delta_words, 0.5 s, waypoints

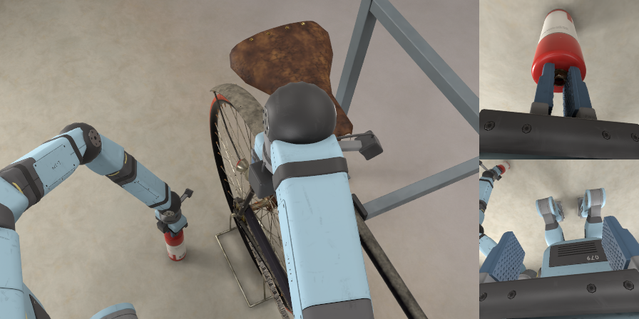R 74 605 347, 0 100 0, 42 0 -91, 94. L -179 1561 778, 0 100 0, 75 0 -67, 15. Camera 1751, 2 83 56, 100 -3 0

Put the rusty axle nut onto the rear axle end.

R right 0 L right 15 up 47 near 6 tipaway 9 cw 6 tipright 6 close 15
